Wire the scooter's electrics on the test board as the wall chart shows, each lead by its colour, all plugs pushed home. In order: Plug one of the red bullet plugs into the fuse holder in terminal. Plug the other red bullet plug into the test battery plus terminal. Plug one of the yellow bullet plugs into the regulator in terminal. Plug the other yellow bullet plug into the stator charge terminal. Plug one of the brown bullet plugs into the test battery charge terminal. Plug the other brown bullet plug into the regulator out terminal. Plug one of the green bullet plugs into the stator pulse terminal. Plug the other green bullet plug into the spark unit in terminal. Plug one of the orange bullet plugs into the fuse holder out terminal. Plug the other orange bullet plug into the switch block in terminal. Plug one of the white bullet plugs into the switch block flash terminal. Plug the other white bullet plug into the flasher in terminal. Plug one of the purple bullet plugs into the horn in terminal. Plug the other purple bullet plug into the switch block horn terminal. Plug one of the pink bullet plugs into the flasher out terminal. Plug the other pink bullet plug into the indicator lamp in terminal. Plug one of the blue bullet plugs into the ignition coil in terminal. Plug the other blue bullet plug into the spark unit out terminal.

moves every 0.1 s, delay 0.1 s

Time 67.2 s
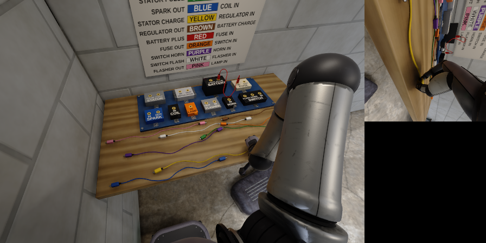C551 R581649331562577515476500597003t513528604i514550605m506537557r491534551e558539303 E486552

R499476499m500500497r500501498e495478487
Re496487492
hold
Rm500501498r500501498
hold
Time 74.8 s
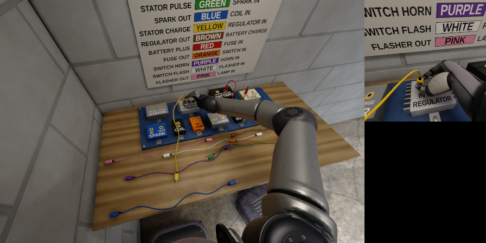C551 R503636393426563522528498596003t514528604i513549605m506538552r491537547e569576307 E486552

R500502500501494499500t500515495i503486495
R499503500502491499500t501521491i504479491m500500501
R499504499503496499500t501522491i504478490
R498505498504506499500t501523491
R498506496504515498500
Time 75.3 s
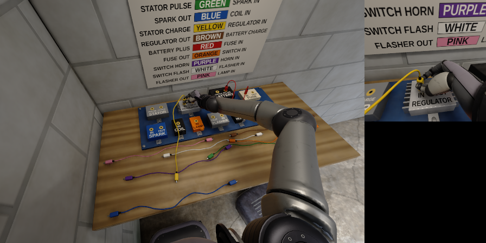C551 R503636393425563519522497597002t514529604i513549605m506538553r491537547e569577307 E486552

R498507496503519498500e503518496
R498506497502515499500e501514498
R498506498501510499500
hold
R499505499
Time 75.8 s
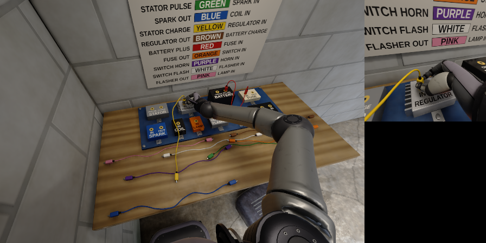C551 R503637393431563535539492592002t515529604i513549605m506538553r491537547e571582306 E486552

hold
Rt499522490m500500499
R499505500499498499500t499524489i505476488
R499506500500492499500t499525489i505475487
R500507501501484499500i505474486
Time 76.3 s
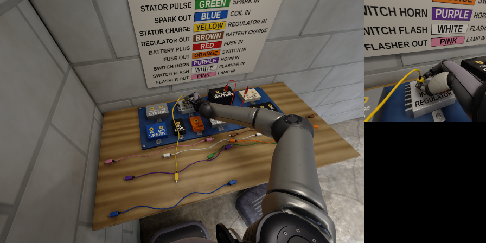C551 R503636393431563536540492591002t515529604i513549605m506538552r491537547e571582306 E486552

R500508502502478499500t499525488
R501509502502478499500
R500509500501490499500
R499509498500504499500
R498508498499516499500
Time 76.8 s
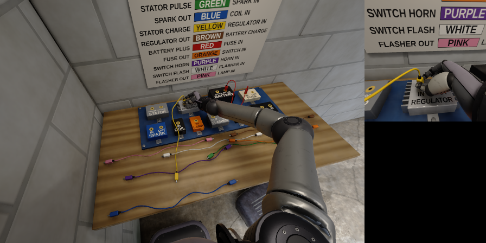C551 R503637393425562523520489597002t515529604i514549605m506538552r491537547e571583306 E486552

R499508499498520499500
R499508500497510500500
R499506501496497500500
R499500501494491501500
R500495502492492502500
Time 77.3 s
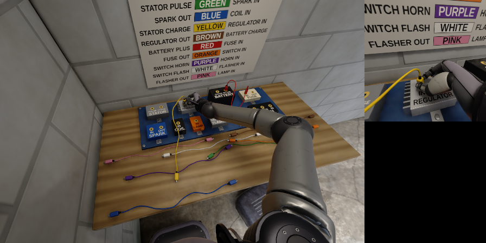C551 R503638393428563530532491594002t515529604i514549605m506538552r491537547e571583306 E486552

R500494501493496502500
hold
R499500499500500500500
R499504499503500499500
R500505499504500499500
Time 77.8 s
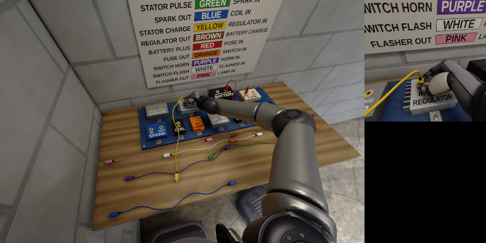C551 R503637392426563523527498596002t512529604i514549605m506538552r491537547e570577307 E486552

hold
R500504499501500499500
hold
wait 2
R499505500501496499500
R499506500503494499500
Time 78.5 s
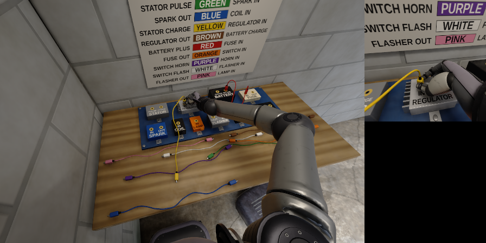C551 R503637393426563524527495596002t513529604i514549605m506538552r491537547e570580307 E486552

R499507499503501499500
R498506498502509499500
R499504498499508499500
R499503500497501500500
R499503501497497500500
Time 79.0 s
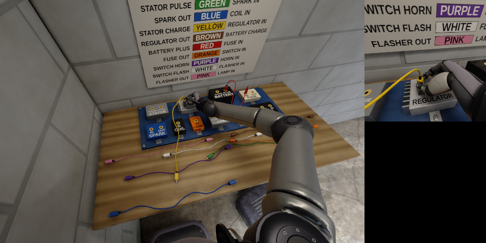C551 R503638393427563528529492595002t514529604i514549605m506538552r491537547e571582306 E486552

hold
hold
hold
hold
Rt501519492i503480491
Rt500507498i501493498
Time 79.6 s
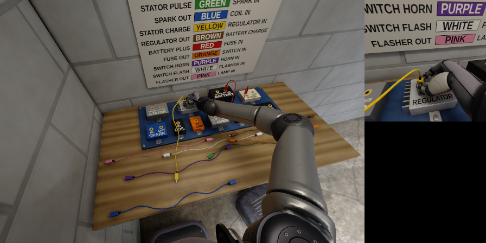C551 R503638393427563525528494596002t513529604i514549605m506538552r491537547e570581306 E486552

Rt500499500i500501500
Rt499498500i500502500
R499503499t499497500i500503500
Rt499497500i500504500
Rt499494500i499506500m500499504r500499504
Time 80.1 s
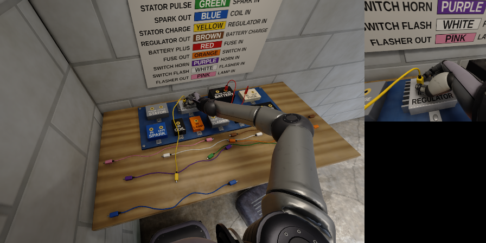C551 R503639393427563525528495596006t514526604i514552605m506538552r491537547e570581306 E486552

Rm500499505r500498505
Rm500500505r500498506
Rt500499500m500500505r500499504
Rm500500505r500499503
R499497499498500500500m500499503
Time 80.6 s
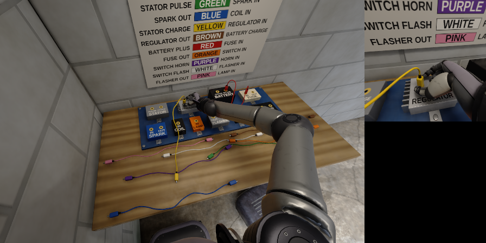C551 R503639393427563525528495596014t513520604i513558605m506537558r491534553e570581306 E486552

R501492500496500501500m499500502r500500501
R504479499
R509465497497499501500
R510455488499493500500
R509451477499486499500
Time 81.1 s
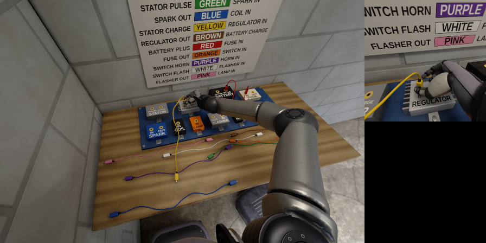C551 R504634392426564522528498596014t513520604i513558605m505536562r491534555e571575306 E486552

R504458466500478498500
R500467460500472497500
R496478456500467497500e502462489
R494485454499465497500e499469492
R491491452499464497500
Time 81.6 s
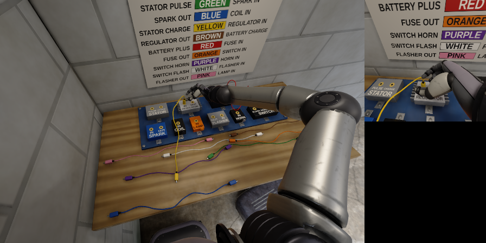C551 R506619381424565502501498600014t513520604i513558605m505536562r491534555e575557301 E486552

R490495451500464497500
R488499450500464497500
R487502450501463497500
R486505450501463497500
R486507449501464497500
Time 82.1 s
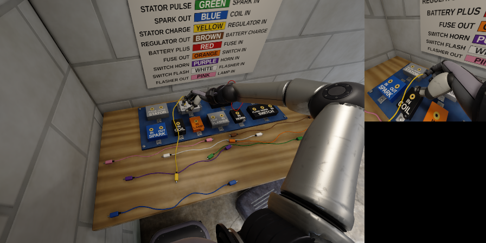C551 R502618361434568468455499589014t513520604i513558605m505536562r491534555e574552300 E486552

R486510449501464497500
R486513448502465498500
R485516448502465498500
R486519448502465498500
R486521448502465498500
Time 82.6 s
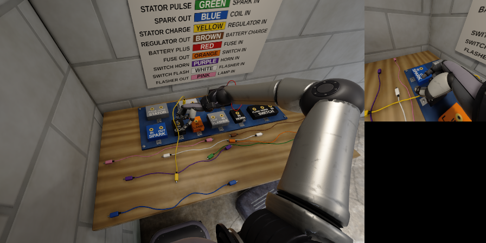C551 R498622341458571443419499559014t513520604i513558605m505536562r491534555e570552303 E486552

R487525447502466499500
R488529448502467499500
R490533450502469499500
R493535455502475499500
R496533463502483500500
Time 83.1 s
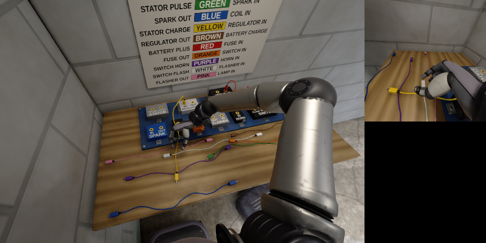C551 R494632321488573433402500517014t513520604i513558605m505536562r491534555e562555308 E486552

R498524475501491500500
hold
hold
hold
hold
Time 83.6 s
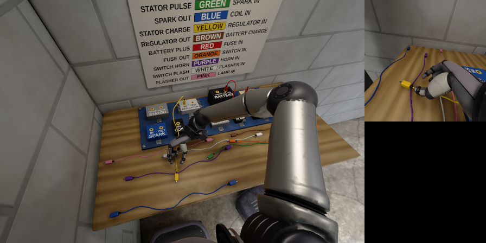C551 R494641311498574433400500502014t513520604i513558605m505536562r491534555e559559310 E486552

hold
R500505488500499500500
R500511477
R500516471500498500500
R499518474
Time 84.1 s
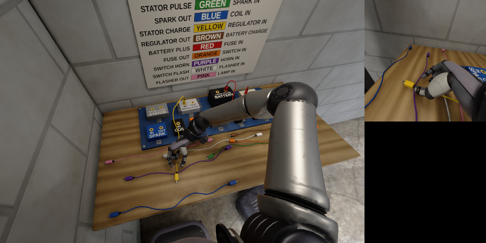C551 R494643308499574433400500501014t513520604i513558605m505536562r491534555e559559310 E486552

R499518481
R499517488
R499512494
hold
hold
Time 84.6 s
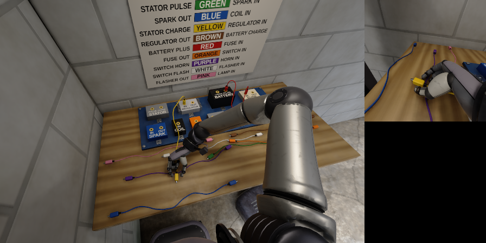C551 R494650302500574433400500500014t513520604i513558605m505536562r491534555e560563310 E486552

hold
R500500499
hold
Rt500503501i500496500
Ri500495500
R499499499t500504500i500495500
Rt500505500i500495500
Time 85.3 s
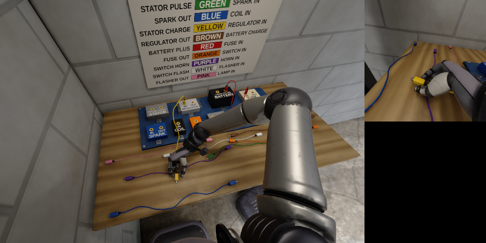C551 R494650302500574433400500500010t513523605i513554606m505536562r491534555e560563311 E486552

Rt500505500i500494500
Rt500505500i501494500
Rt500502500i500498500
Rt500506498i501494498
Rt500511497i501490496m501500498r500500498
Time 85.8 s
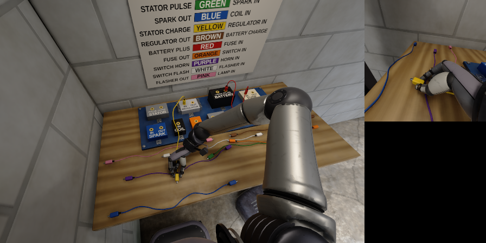C551 R494650302500574433400500500005t513526605i513550606m505537562r491534555e560563311 E486552

Rt501514495i502487494m501500497
R499499499i502487495r500500498
R499494499t501514495i502487495m500500497r500500498
R499487499r500500498
R499478499m500500497r500500498
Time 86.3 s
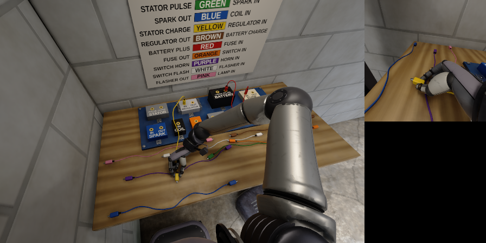C551 R494649301500574433400500500003t512528604i513549605m506537558r491534552e560563310 E486552

R499472499
R499477499t502513496m500500497r500500498
R499485499
hold
Rm500501498r500501498
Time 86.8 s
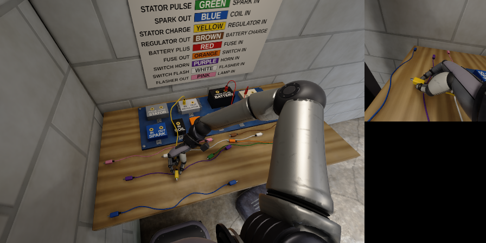C551 R494642302500574433400500501003t513528604i513549605m506537555r491534550e562557309 E486552

hold
hold
R499495503507504506500
R498490508514508513500r500501499
R497486515521512518500
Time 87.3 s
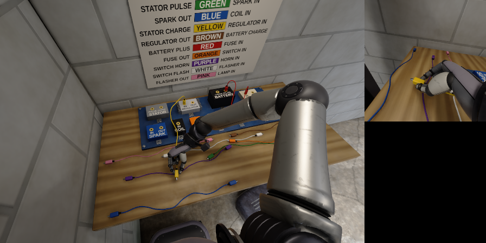C551 R494641302497576435400497502003t513528604i513549605m506538553r491535548e563557308 E486552

R496485521524514519500
R494484528526517519500
R492484534526518517500
R490484538527520515500
R489484542527522512500
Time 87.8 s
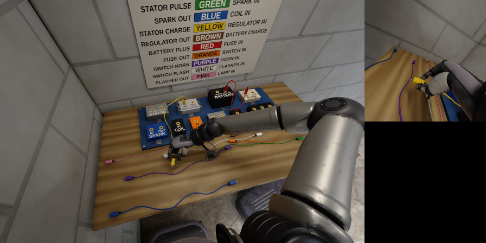C551 R490636313466588466406470516003t513528604i513549605m506538553r491536547e579561300 E486552

R488484546527524509500
R487484548526525505500
R486484551526526500500
R484484553525527496500
R482485554523527492500
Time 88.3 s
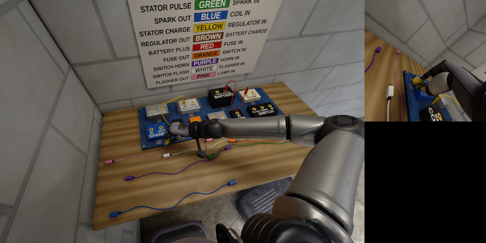C551 R485630333455588511417454530003t513528604i513549605m506538553r491536547e586569295 E486552

R480485555521527488500e468493526
R479487555519526484500
R479488554517525480500
R479490553514524476500
R479491551512523473500
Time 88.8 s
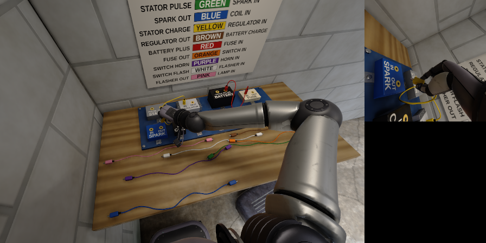C551 R479625355481587546422458546003t513528604i513549605m506538553r491536547e574566304 E486552

R480493550510521471500e419468521
R481494548508520470500e416475514
R481497545506518469500e416485508
R482500541504516469500e417494503
R483506535503513472500e426507500
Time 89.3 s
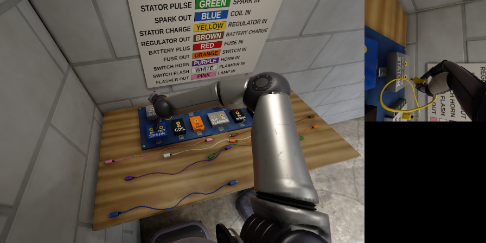C551 R474623375527579555425482564003t513528604i513549605m506538553r491536547e544555312 E486552

R485510528502510477500
R490510518501506485500
hold
hold
hold
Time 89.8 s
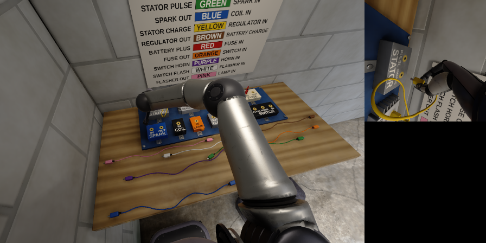C551 R471626384552569551430499572003t513528604i513549605m506538553r491536547e523558312 E486552

R499499499
hold
R499500499
R499507499
R499513500501500499500
R499517500
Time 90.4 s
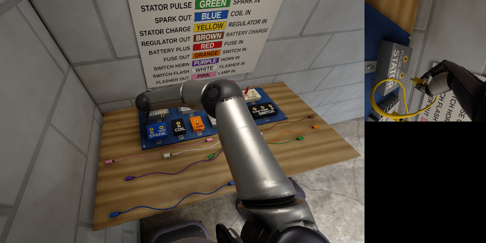C551 R471627384552568552430499572003t513528604i513549605m506538553r491536547e522559312 E486552

R499516500
R499514499
R500510499
R500508499
R500506499
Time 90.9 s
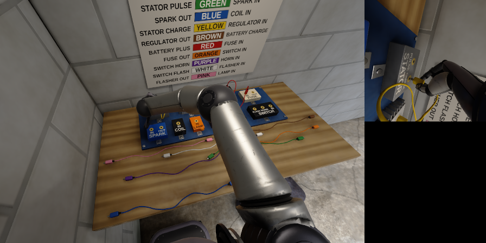C551 R471633385552567552430499572003t513528604i513549605m506538553r491536547e520563312 E486552

hold
hold
R500502499
Rt503514496i502487496
hold
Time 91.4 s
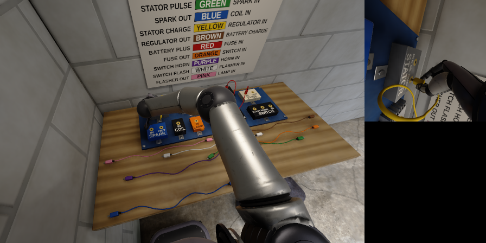C551 R471634385552567552430498572003t512528604i513549605m506538553r491536547e519564313 E486552

hold
hold
hold
hold
hold
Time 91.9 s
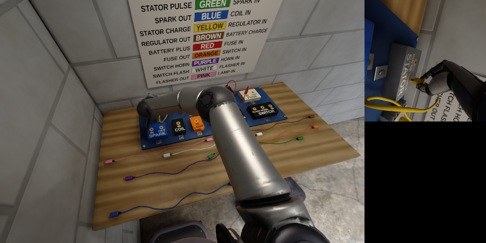C551 R471634385552567552430498572003t512529604i513550606m506538553r491536547e519564313 E486552

R501502499500506500500t504515495i503483493
R501503499501509501500t505522491i505476489
R502504498502504502500t505523490i505475488
R503505497503494503500t504523490
R504506497503485503500
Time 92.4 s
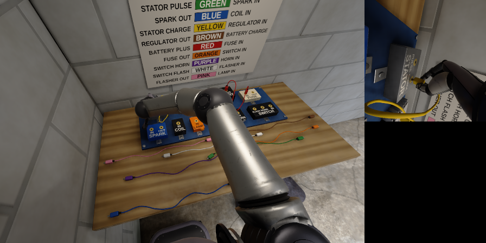C551 R471634385554567551434496575002t513529604i513549606m506538553r491536547e518565313 E486552

R505507497502481503500
R504507497501485502500
hold
hold
hold
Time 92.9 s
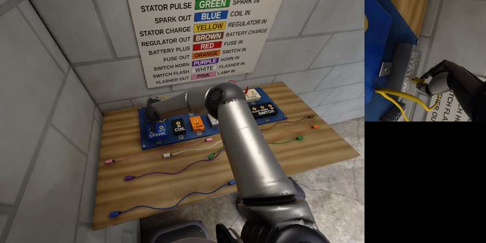C551 R471635384542567562422492562002t513530604i513550606m506538553r491536547e524562314 E486552

R501505500
hold
R501505500499501500500t505524489i505473486
R501506501499508500500t505525488i506472485
R500508502500515501500
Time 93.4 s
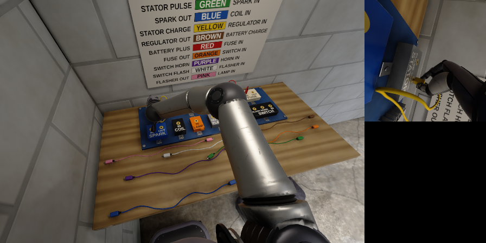C551 R471635384542567562422492562002t512530604i513550606m506538553r491536547e525562314 E486552

R499509502501521501500e477520498
R499509501501522502500
R501509499500511501500
R503509498499496501500
R503509498499484499500
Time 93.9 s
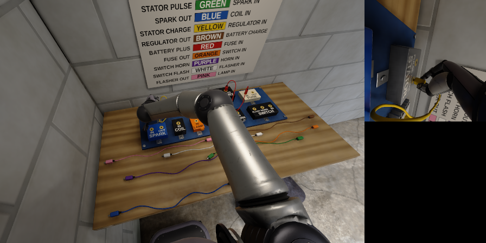C551 R471635385552567553437489577001t511530604i513550606m506538553r491536547e519567313 E486552

R503509499498480499500
R501506500498490498500
R501505501496503497500
R499500501494509494500
R498495501491508492500
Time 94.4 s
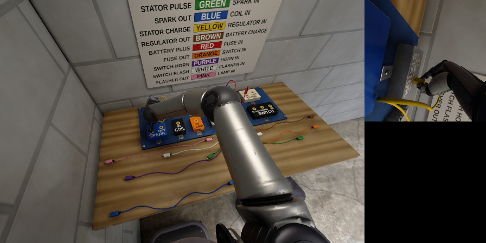C551 R471636385547567558427491568001t512530604i513550606m506538553r491536547e522565314 E486552

R498495501
R499496500
R500500499501500501500
R501505498504500504500
hold
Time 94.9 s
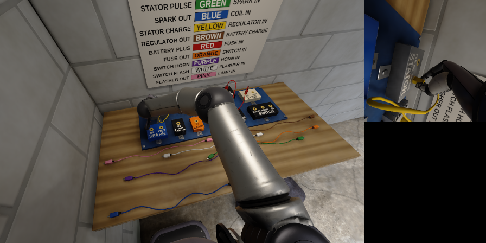C551 R471636385553568551431500572002t514529604i513549605m506538553r491536547e519564312 E486552

R501505498
R501505499501500501500
hold
R501504499
hold
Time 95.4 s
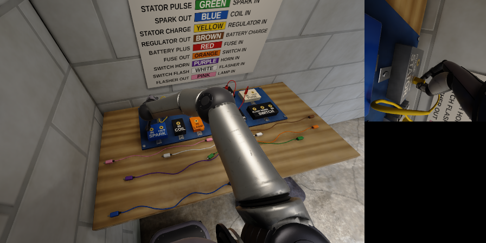C551 R471636385551567554431495572002t513529604i513549606m506538553r491536547e519565313 E486552

Rt504520492i504478490
Rt501507498i501492498
Rt500499500i500501500
Rt500498500i500502500
Rt501497500i500502499
Rt501496500i500503499
Rt500493500i499507499m500498503r500499504
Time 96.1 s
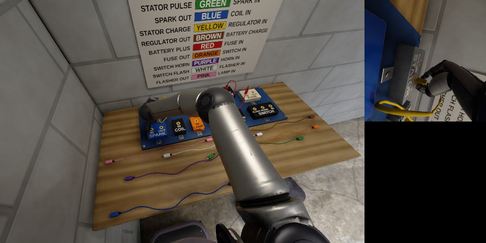C551 R471637384551567553431495572006t513527604i513553605m506538553r491536547e519565312 E486552

Ri500505500m500499503r500498505
Rm500499507r500498506
Rr500499504
Rm499500505r500500503
R499497499499500499500r500500502
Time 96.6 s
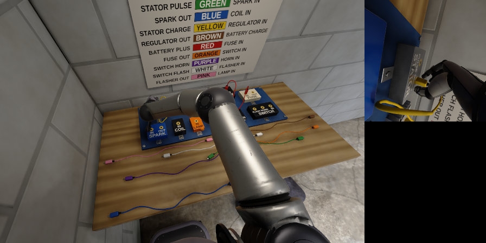C551 R472637384551567553431495572014t512520604i513559605m506536560r491534554e519565313 E486552

R498492498497500497500
R495481496
R492469492m500500501
R489454489
R487441487e506467494
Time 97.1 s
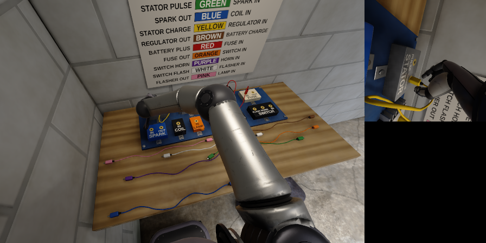C551 R470632383553567552431499572015t512520604i513559605m505536562r491534555e519562312 E486552

R488433487e507463492
R492433489500500501500
R501446491500502509500
R512463492501503519500
R526480492501504526500
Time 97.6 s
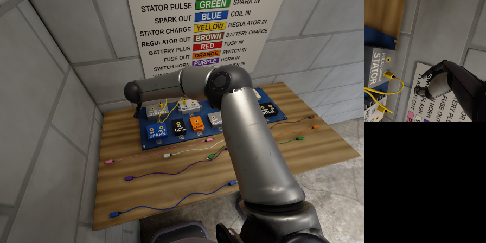C551 R467609380550570551431496572015t512520604i513559605m505536562r491534555e522549309 E486552

R538491491501504530500
R547499489501503530500e576501498
R553504487501501530500e584511494
R558507485500500529500e588520488
R561510483499499528500e589527480
